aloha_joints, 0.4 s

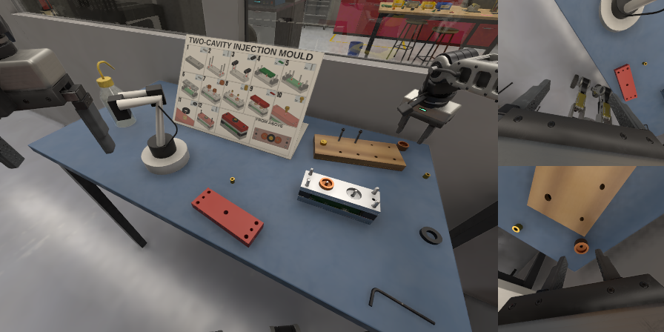R joints 95 47 -112 42 -87 73 -124, 572 -526 900, 12 -22 -97, 87 49 0, 53. L joints 120 62 -95 118 -67 103 -111, 350 250 1070, 0 0 -100, 20 -98 0, 110. Torso joints 379. Base. Camera 121 -5 1254, 70 -5 -71, -6 -100 0
[2.098, 1.088, -1.655, 2.064, -1.169, 1.791, -1.934, 1.00, 1.657, 0.819, -1.947, 0.731, -1.510, 1.268, -2.157, 0.48, 0.379, 0.000, 0.000, 0.000]

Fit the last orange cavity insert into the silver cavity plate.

[2.098, 1.088, -1.655, 2.064, -1.169, 1.791, -1.935, 1.00, 1.653, 0.818, -1.948, 0.736, -1.515, 1.257, -2.155, 0.48, 0.379, 0.000, 0.000, 0.000]
